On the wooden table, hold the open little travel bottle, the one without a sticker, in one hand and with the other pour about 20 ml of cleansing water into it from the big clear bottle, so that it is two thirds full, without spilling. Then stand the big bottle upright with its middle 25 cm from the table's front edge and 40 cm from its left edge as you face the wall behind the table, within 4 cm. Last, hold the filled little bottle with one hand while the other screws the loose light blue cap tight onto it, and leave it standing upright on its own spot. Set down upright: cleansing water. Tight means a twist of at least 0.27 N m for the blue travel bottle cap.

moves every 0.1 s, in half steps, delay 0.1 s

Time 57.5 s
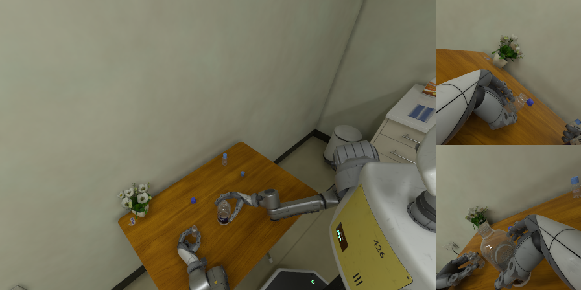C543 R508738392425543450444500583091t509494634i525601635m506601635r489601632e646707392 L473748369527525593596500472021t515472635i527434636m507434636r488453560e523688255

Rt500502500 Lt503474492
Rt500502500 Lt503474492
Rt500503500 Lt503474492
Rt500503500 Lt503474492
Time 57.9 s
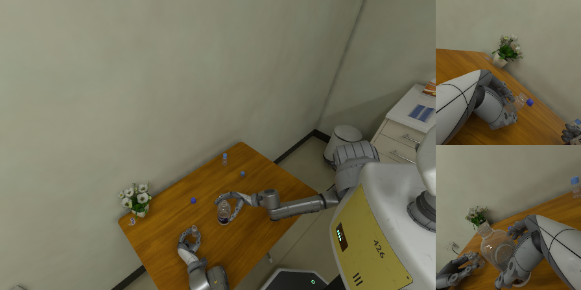C543 R508738392425543450444500583091t510496634i525602635m506603635r489603632e645707392 L473748369527525593596500472021t515471635i526434636m507433636r488453560e523688255

Rt500503500 Lt503474492
Lt503474492
R510492505 Lt503474492
R522482513 Lt503474492
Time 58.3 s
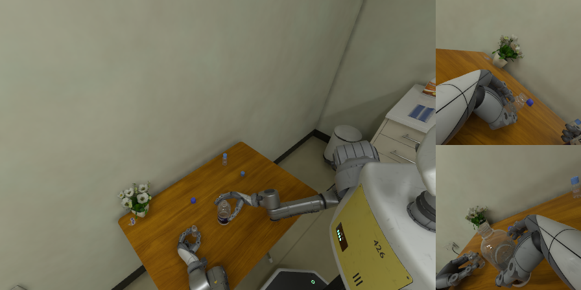C543 R508738392425543450444500583087t510499634i525602635m506603635r489603632e645707392 L473748369527525593596500472021t515471635i526434636m507434636r488453560e523688255

R539470527502500499500 Lt503474492
R554460541502498496500 Lt503474492
R559462555509494492500 Lt503474492
R554474567518490487500 L503502497t503474492
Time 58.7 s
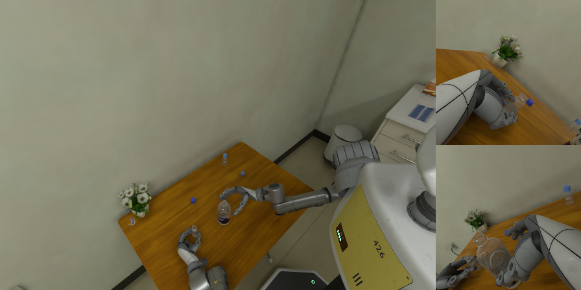C543 R515733397426545450444500583087t510500634i525602635m506603635r489603632e653701399 L473748369527524593596500472021t515471635i526434636m507434636r488453560e523688255

R541490568522486483500 Lt503474492m499513494
R528502563524484479500e494412612 Lt503474492
R522510558525484480500e480414605 Lt503474492
R519512558527484479500e475414593 Lt503474492
